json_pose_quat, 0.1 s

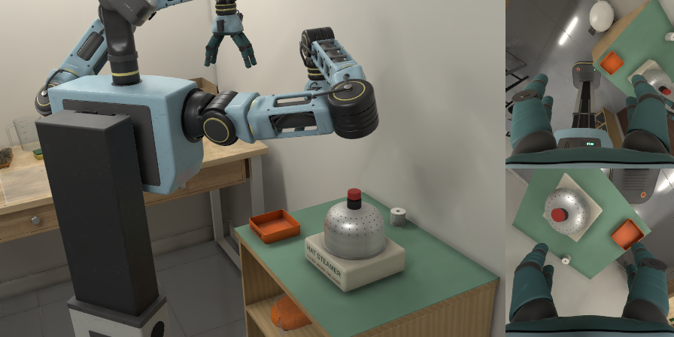R 341 -369 359, -2 -6 -100, -3 100 -6, 112, tips 19 -66 131, 19 66 131, -19 66 131, -19 -66 131. L 474 -45 495, 0 0 -100, 0 -100 0, 112, tips 19 66 131, 19 -66 131, -19 -66 131, -19 66 131. Base. Camera -893 -774 813, 82 41 -39, 42 -91 -6
{"right": {"position": [0.341, -0.369, 0.359], "rotation": [0.009, 0.014, -0.999, 0.028], "gripper": 0.112, "thumb": [0.019, -0.066, 0.131], "index": [0.019, 0.066, 0.131], "middle": [-0.019, 0.066, 0.131], "ring": [-0.019, -0.066, 0.131]}, "left": {"position": [0.474, -0.045, 0.495], "rotation": [0.001, -1.000, 0.000, 0.001], "gripper": 0.112, "thumb": [0.019, 0.066, 0.131], "index": [0.019, -0.066, 0.131], "middle": [-0.019, -0.066, 0.131], "ring": [-0.019, 0.066, 0.131]}, "base": [0.000, 0.000, 0.000]}

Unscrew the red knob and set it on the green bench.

{"right": {"position": [0.335, -0.401, 0.359], "rotation": [0.012, -0.009, -0.999, 0.048]}, "left": {"position": [0.473, -0.046, 0.495], "rotation": [0.000, -1.000, 0.000, 0.001]}}
